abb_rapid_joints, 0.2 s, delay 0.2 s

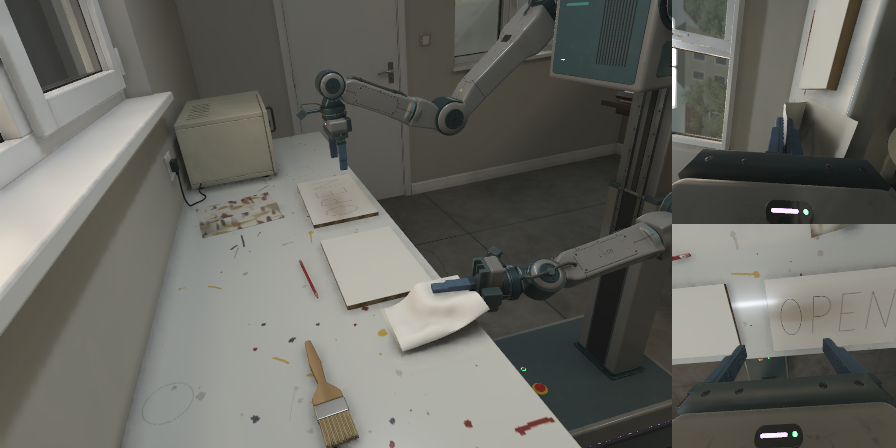R joints 48 0 68 0 -116 0, 725 -240 184, 0 0 -100, 0 -100 0, 110. L joints 0 7 83 -48 14 -30, 654 259 46, 98 -18 2, 0 -11 -99, 2. Torso joints 915. Camera 949 892 565, -15 -88 -45, -97 22 -11
T_ROB_R: MoveAbsJ [48.1,0.0,67.7,-0.1,-115.6,0.0], vmax, fine, tool0;
T_ROB_R: g_MoveTo 110.0;
T_ROB_L: MoveAbsJ [0.3,6.9,82.6,-47.9,14.1,-29.8], vmax, fine, tool0;
T_ROB_L: g_MoveTo 1.7;
Set_torso [914.9];

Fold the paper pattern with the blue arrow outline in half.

T_ROB_L: MoveAbsJ [0.3,6.3,81.9,-48.7,14.1,-32.4], vmax, fine, tool0;
T_ROB_L: g_MoveTo 0.3;
